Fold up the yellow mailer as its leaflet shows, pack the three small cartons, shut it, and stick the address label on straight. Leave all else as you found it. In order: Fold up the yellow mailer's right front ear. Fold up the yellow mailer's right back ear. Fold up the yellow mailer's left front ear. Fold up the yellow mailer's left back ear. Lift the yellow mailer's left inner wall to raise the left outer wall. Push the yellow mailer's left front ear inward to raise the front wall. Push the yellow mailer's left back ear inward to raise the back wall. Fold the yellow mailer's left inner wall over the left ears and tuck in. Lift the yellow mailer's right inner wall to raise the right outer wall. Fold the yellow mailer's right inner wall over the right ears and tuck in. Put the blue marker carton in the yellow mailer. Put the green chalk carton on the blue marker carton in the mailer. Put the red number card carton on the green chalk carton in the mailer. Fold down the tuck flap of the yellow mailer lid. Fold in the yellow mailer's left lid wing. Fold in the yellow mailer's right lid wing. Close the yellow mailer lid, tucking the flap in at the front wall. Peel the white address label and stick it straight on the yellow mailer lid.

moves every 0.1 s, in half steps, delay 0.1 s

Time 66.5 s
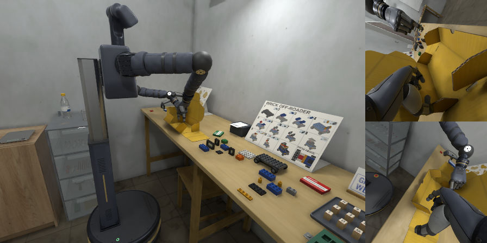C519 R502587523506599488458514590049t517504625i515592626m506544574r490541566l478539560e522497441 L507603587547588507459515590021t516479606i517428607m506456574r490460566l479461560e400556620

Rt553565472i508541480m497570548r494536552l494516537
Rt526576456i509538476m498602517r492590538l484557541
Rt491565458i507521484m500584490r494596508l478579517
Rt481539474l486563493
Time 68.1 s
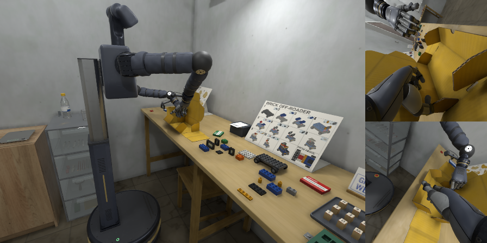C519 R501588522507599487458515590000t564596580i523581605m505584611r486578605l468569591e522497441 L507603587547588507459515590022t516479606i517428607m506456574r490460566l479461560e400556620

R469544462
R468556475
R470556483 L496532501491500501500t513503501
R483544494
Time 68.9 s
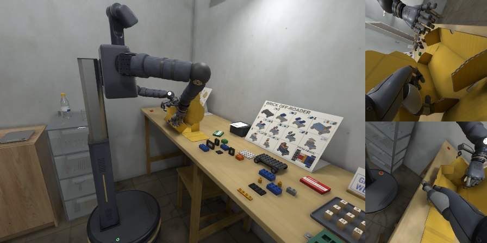C519 R497601515507599485458516589000t565595580i523581605m505584611r487578605l468569591e521509436 L507603587547588506460516590022t516479606i517428607m506456574r490460566l479461560e400556620

R557496532498500499500r500501501
R556502529
R554508529 Lt512503502
R554512529
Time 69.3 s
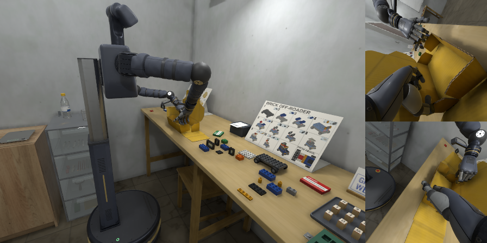C519 R508600521507599485458517589000t565595580i523580605m505584610r487579606l468569591e522508440 L507603587547588506460516590022t517479606i517428607m506456574r490460566l479461560e400556620

R552512526
R549514525m500501501
R544518521e502512524
R536522518501500498500e502510524
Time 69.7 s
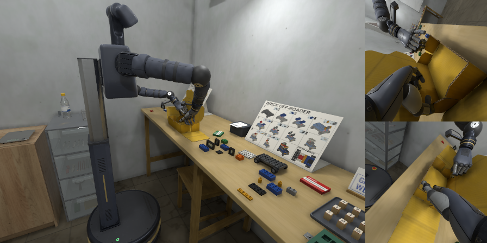C519 R519602526507599485458517589000t565596580i523580605m505584611r487579606l468569591e522512444 L507603587547588506460516590022t517479606i517428607m506456574r490460566l479461560e400556620

R526524515503500491500e501508515
R516528508506502481500e501502504
R508530503512502472500
R503530499511500474500i501500501
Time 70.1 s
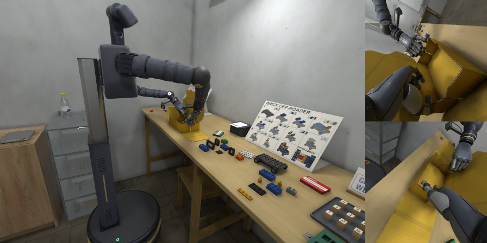C519 R523605529516598490460516590000t565596580i522580604m505584611r487578605l468569591e522513447 L507603587547588506460516590022t516479606i517428607m506456574r490460566l479461560e400556620

R503528499503498486500 L496532501t513502502
hold
R501524496492500497500i502501502m498502502
Ri502501503m498503502
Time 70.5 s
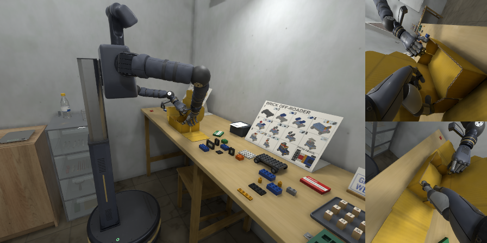C519 R523606530525597497461513591000t565596580i522580604m506582610r487578606l468569591e522512445 L507603587547588506460516590022t516479607i517428607m506456574r490460566l479461560e400556620

R503524497
Rm498504502
Ri503500502 L496522501t513502501
Ri503500502m498505502 L494498500493498502500
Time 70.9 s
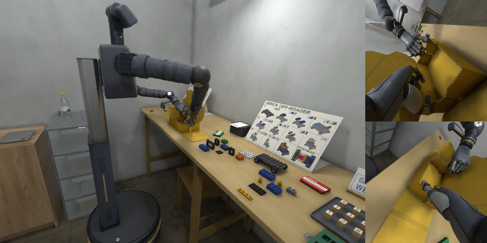C519 R523606530525597497461512591000t565596580i522580605m505582610r487579606l468569591e522512445 L507603587547588506460516590022t517479607i517428607m506456574r490460566l479461560e400556620

Rm499505503 L490472503489496507500
Ri503500502 L484452516483494520500t503501500
Ri504500502m498505503 L479442525478494533500t493499499
Rm498505503 L473444529476496540500t491499499
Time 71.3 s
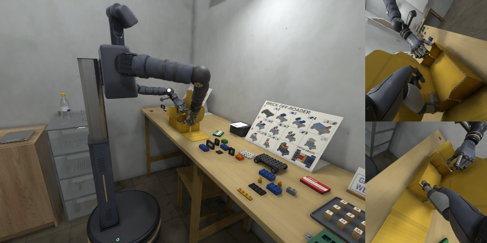C519 R523606530525597498461512591000t565596580i522580605m505583610r487579606l468569591e522512445 L502595589538593500456518588024t528481608i517428607m506456574r490460566l479461560e399553623

L472450533476496540500t491498499
Rm498505504 L466458543480496533500t494499499
L461468559484498522500
Ri503499500m498506504 L455480576489500509500
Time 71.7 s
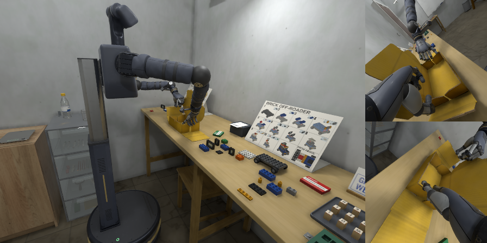C519 R523605530525597498461512591000t565596580i523581606m505583610r487579606l468569591e522512445 L494585596513598486448519583022t517479606i517428607m506456574r490460566l479461560e400546627

L450492585493502502500
L450498586497508501500
R503528491i503498500m497506504 L460500573500510500500e478476514
L482500540
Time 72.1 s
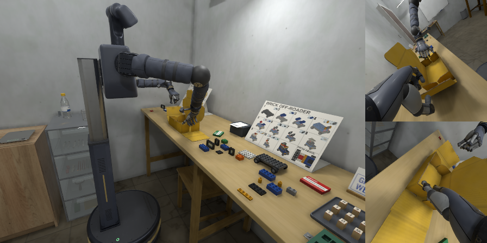C519 R523605530525597498461512591000t565596580i523581605m505584610r487579606l468569591e522512445 L482582613511598481451522584022t517479606i517428607m506456574r490460566l479461560e393541631

Rm497505504
hold
Rm497505505
L506504500499500502500
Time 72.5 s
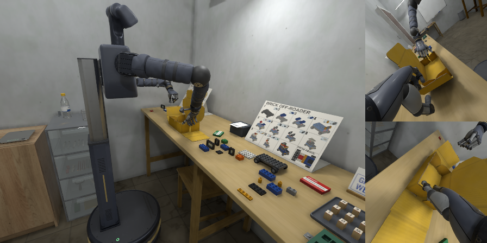C519 R523605530525597498461512591000t565596580i523581605m505584611r487579606l468569591e522512445 L480582616511598481452522585022t517479606i517428607m506456574r490460566l479461560e391539632

hold
Ri503498501 L506502502t500501503i500497504m500500502
Lt501508512i500488514m499497518r500501509l501501503
Lt503520517i501476517m498484538r498493535l501503519
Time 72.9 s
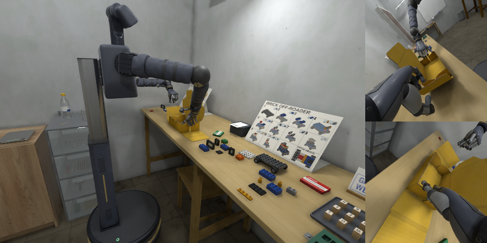C519 R523605530525597498461512591000t565596580i523581605m505584612r487579606l468569591e522512445 L480582616510598481452522585024t517480608i517426610m506457576r490460567l479461560e391539632

Lt499528513i503475511m498452546r495462553l498483543
Rm497505503 Lt499523505i505481502m499442531r496438543l493447543
Ri503498500 Lt498514500m500456512r497448521l492435521
Lt498506499m500479500r502471503l496457500
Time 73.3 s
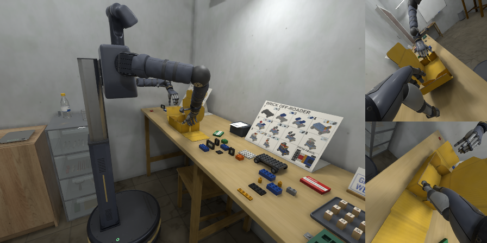C519 R523605530525597498461512591000t565596580i523581605m505584612r487579606l468569591e522512445 L480582616510598481452522585092t517508624i520397624m504406626r485415623l475429610e391539632

Lr502486498l499481493
Ri503498501 Li500499500m500497500l500493496
Rm496504503
hold
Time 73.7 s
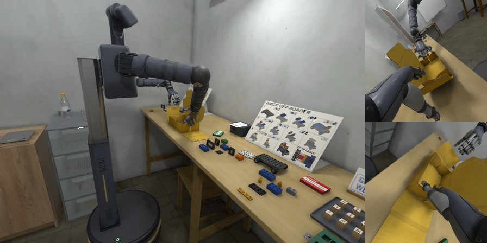C519 R523605530525597498461512591000t565596580i523580605m505585612r487579606l468569591e522512445 L480582616510598481452522585096t515512623i521394624m504394625r487394622l472398603e391539632

Rm496503503 L496508513t500489502i500512502m500507500r500506500l500505503
L476516540t500484502i500517502m500512500r500512500l500511505
L461526559t500485501m500511500r500511500l500511504
Rm497504503 L464534551t500490500i500510500m500512500r500511500l500510503
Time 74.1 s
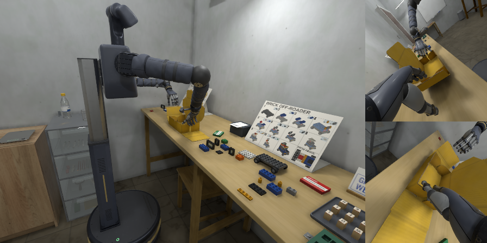C519 R523605530525597498461511591000t565596580i523580605m504584611r487579606l468569591e522512445 L477584621510598481452522585080t515500625i521408626m504402625r488402622l473406607e389539632

Ri504499501 L479544531498500499500t500492500i500510500m500512500r500511500l500511501
L497554508496500499500t500489500i500510500m500512500r500511500l500506500
L510562491494502498500t500490500i500508500m500512500r500511500l500504500
L514562484492502497500t500494499i500501499m500501499r500507500
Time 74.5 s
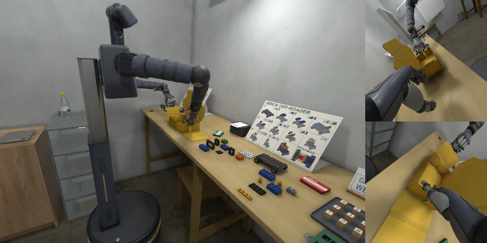C519 R523605531525597498461512592000t565596580i523580605m504583611r487579606l468569591e522512445 L472593626512597479452524584054t515488625i521420626m504417626r488416622l473418609e387541631

Rm498505503 L515558482492500497500t500502500i500502500m500502500r500501500l500501500
Rm498506503 L515550482493498496500t500499500i500503500m500502500r500503500l500502500
L518536479493500496500t501486498i500511499m500507500r500502500
L520510471489500494500t500499500i500501500m500501500
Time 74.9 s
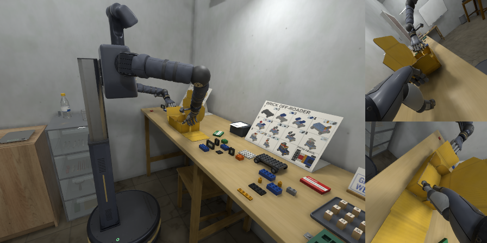C519 R523605530525597498461512592000t565596580i524580605m505584611r487579606l468569591e522512445 L474605621515595473453531583047t515485625i521423626m504421625r488421622l473420609e390547627

Ri503499501 L525488464487500494500t500502500m500501500e504506495
L527480458484500490500
L530482455480500489500t500502500
Ri502499501m497505504 L531486451479500487500
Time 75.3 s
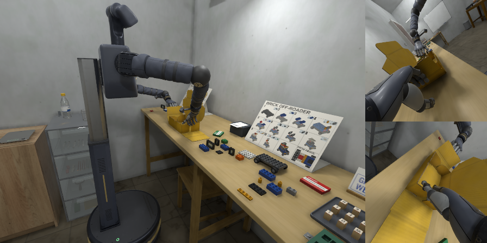C519 R523605530525597498461512592000t565596580i524580605m505585611r487579606l468569591e522512445 L479602613520591463456542579045t515483624i521424626m504423625r488422622l473420609e391550626

L536490451480500485500
L538496450480500483500m500499500
Rm498504504 L538504451484500484500
L537508458491500484500
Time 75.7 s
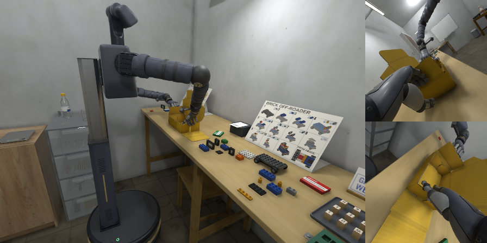C519 R523605530525597498461512592000t565596580i523580605m505585611r487579606l468569591e522512445 L486599601531581451462558572045t515483624i521424626m504423625r488422622l473420609e394556621

L537508464498500487500
L537510466506500489500i499496500e512510489
L534514467513498492500i500493501
Ri502499501 L534518469521498494500i500492501
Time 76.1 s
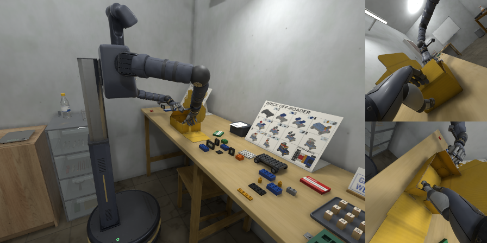C519 R523606531525597498461512591000t565596580i524580605m503587613r487579606l468569591e522512445 L492599595539578450468562572043t515483624i521428624m504423625r488422622l473420609e397560617

Rm500499500 L529516476526500498500i500495501
Rm502496497 L519510487534502501500
Rt499500501i499500500 L509514492539504505500i500502500
Rt498500501 L508518494540504505500i500506500
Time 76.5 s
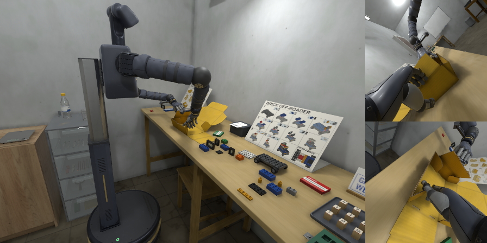C519 R524609529525597494461516591000t566595579i526579606m504586613r487579606l468569591e522513446 L498601590540585466470547583050t515483624i520414626m504423625r488422622l473420609e399559617

Ri499501500 L511524498542504508500i501511500
Ri500501499 L511532498542498508500i501516500
Ri499501499 L511542499544492507500i501520500
Rt498501501 L510554501544488507500i501524500
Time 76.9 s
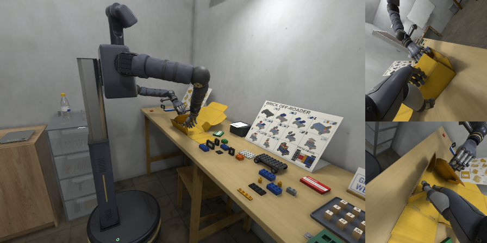C519 R523608528526596494461516591000t565595580i525580605m505585612r487579606l468569591e522513446 L499600589538592488470525592053t515483624i520408625m504423625r488422622l473420609e400555621

L513562506544486508500i502528499
Ri499501500 L513562513540486507500i502531499
L507562517535490508500i502534498e508498501
Rt497501501 Li502536497
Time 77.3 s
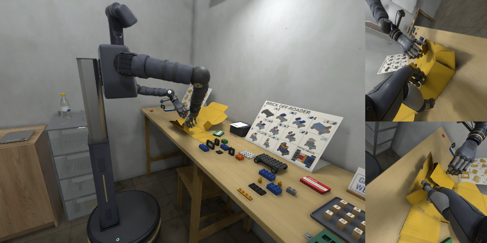C519 R523608528526596494461516591000t565596580i523580605m505585612r487579606l468569591e522513446 L503603587540591510463506593052t515483624i518410624m504423625r488422622l473420609e401554622

Li503530496
Rt501500499 Li504523496
L487552521i503518497
L488544517509496510500i502506500
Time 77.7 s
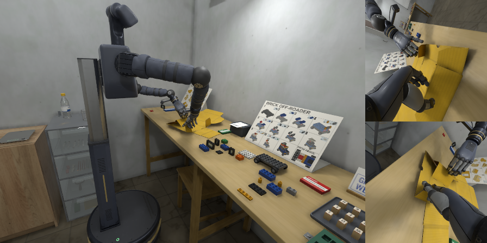C519 R523609528526596494462516591000t563596580i523581605m505585612r487579606l468569591e522513446 L503605588539591515462501592036t515483624i520442621m504423625r488422622l473420609e402553622

L492540512i502496502
Li502491504
Li502486506
Li503481507
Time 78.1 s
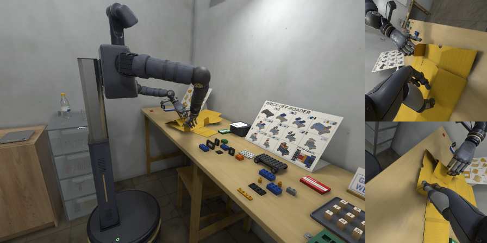C519 R523609529526596494461516591000t564596580i523581605m505585612r487579606l468569591e522513446 L503606589537591517461499592032t515483624i521449619m504423625r488422622l473420609e402553622

Li503476507
Li504471507
Li504466507
Li504462506
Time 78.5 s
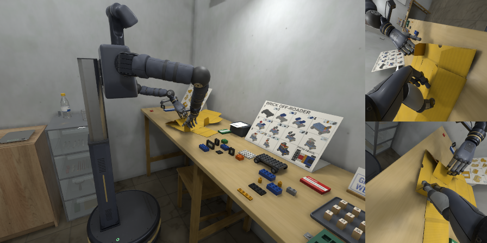C519 R523608529526596494461516591000t564596580i523581605m505585612r487579606l468569591e522513446 L502606590537591518460498592034t515483624i521445620m504423625r488422622l473420609e402553622

Li504459504
Li503456503
Li502454502
L499536496503502505500i502455500
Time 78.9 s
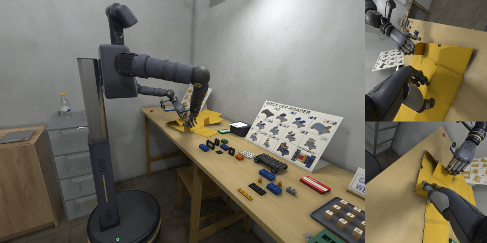C519 R523608529526596494461517591000t564596580i523581605m505585612r487579606l468569591e522513446 L502605591537591518460498592039t515483624i521435622m504423625r488422622l473420609e401553623

Li502459499
hold
Li503479498m500504500
Li506482499m501505500
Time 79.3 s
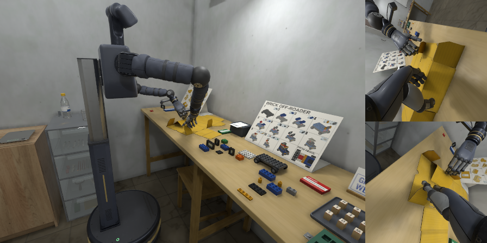C519 R523608529526596494461516591000t564596580i523581605m505585612r487579606l468569591e522513446 L502605590539591517461500592053t515483624i518413624m503419625r488422622l473420609e401553622

L497540503506498508500i506484499m501506500
Ri501500500 Li507486499m501508499
L499540502i507488500m501509499
Li507490501m501509499
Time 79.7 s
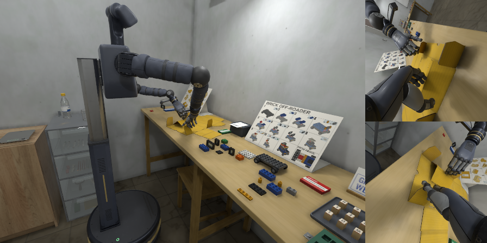C519 R523608529526596494461516591000t564596580i523581605m505585612r487579606l468569591e522513446 L502605590539591516461501592053t515483624i518413625m504419626r488422622l473420609e401553622

Li506491501m501509499
Lt500503500i507489500m501502499r500497500l500497500
R508498501 L499530504506500508500t500512500i508481498m500487500r500489500l500491500
R510492495i499500500 L500514500503502505500t500513500i509479498m499482501r500487500l500490500
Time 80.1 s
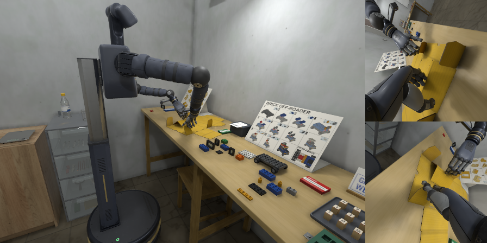C519 R523608529526596494461516591000t564596580i524581605m505585612r487579606l468569591e522513446 L502605590539591516461501592050t515485624i519413625m505426625r488420622l473418609e401553622

R511486491 L504498495499502502500t500510500i509479497
R510482489 L504482495497500501500i508486497l500496499
R506470487e499474483 L500464500497500509500i506494498
R503458491 L493452508498496518500i503502501
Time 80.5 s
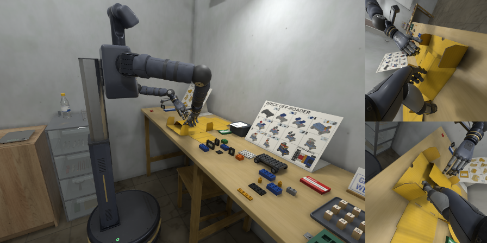C519 R525605527526596493461516591000t564596580i523581605m505585612r487579606l468569591e522511444 L503602589539591512461504592081t515497625i527393623m504410626r488409622l473409609e401553623

R506452496501500503500 L489450515494494523500i497508502
R508454503503500510500 L483452518489494526500i493514503
R512458508504500518500 L480450523482494523500i493513502
R512462515505498523500 L475452525476494521500
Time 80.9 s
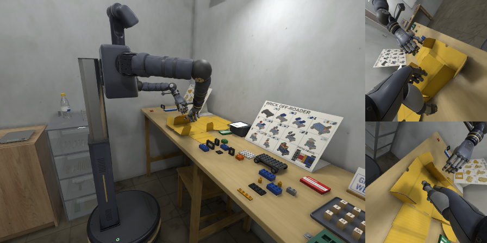C519 R526595526521598495461513591000t564596580i523581605m505585612r487579606l468569591e522506440 L499591591522597507458503591076t515497625i524403625m504409626r488409622l472408608e404547626

R513462519506498527500 L470454528472494520500i498504500
R512460521506498527500 L469454530472494520500
R508470515506498521500 L478464522480496514500
R504488508 L490484509492498506500
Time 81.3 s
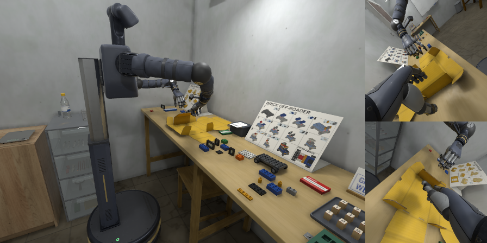C519 R528586531502600500458501591000t564596580i523581605m505585612r487579606l468569591e521508439 L493581597508599489452514587073t515497625i521409626m504409626r488409622l472408608e403543629

hold
R500502500500500500500
L500500500500500500500
R500500500 L500502500
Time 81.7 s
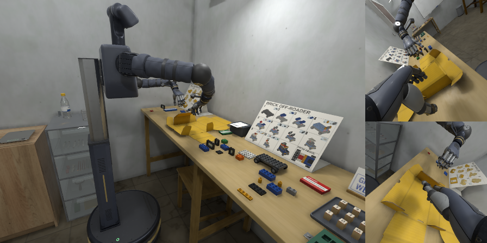C519 R528586531500600500457500590000t564596580i523581605m505585612r487579606l468569591e521510440 L492580597507599487452515586073t515497625i521410626m504409626r488409622l472408608e402542629

L498502499
R498498499 L497500497
R496498499 L495498496
L495498496
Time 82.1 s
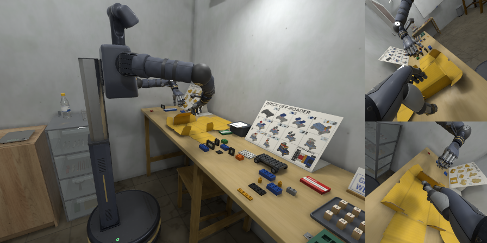C519 R528585531500600500457500590000t564596580i523581605m505585612r487579606l468569591e521509439 L492580597507599487452515586073t515497625i521410626m504409626r488409622l472408608e402542629

hold
hold
hold
Rt502497502i500501502m500499499
Rt512478515i499506511m500491497r500495498l500499500
